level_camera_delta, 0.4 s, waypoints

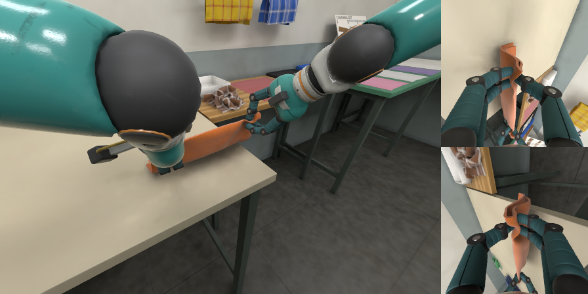R 77 195 404, -49 68 54, 36 72 -59, 1, tips 0 -8 144, 12 10 146, -12 11 146. L -111 199 286, -26 68 68, -37 -72 58, 0, tips 0 7 143, 12 -10 145, -12 -10 145. Base. Head -31 34. Camera 1061, 0 56 83, 100 0 0

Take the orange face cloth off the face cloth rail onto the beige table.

R520527469505500504499t500512494i500491496m500489496 L519528469505499504500t500489495i500509496m500510496 B500500500
